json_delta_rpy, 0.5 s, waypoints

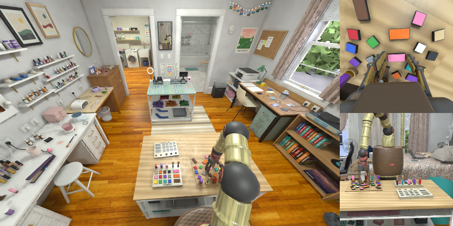R 473 -334 29, -1 0 -100, 26 -96 -1, 63. Base. Camera 62 164 1092, 76 -20 -61, -25 -97 0

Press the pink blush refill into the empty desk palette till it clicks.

{"arm": {"position": {"x": -0.5, "y": 0.2, "z": 3.8}, "rotation": {"roll": 0.1, "pitch": 0.1, "yaw": 0.1}, "grip": 0.35}}
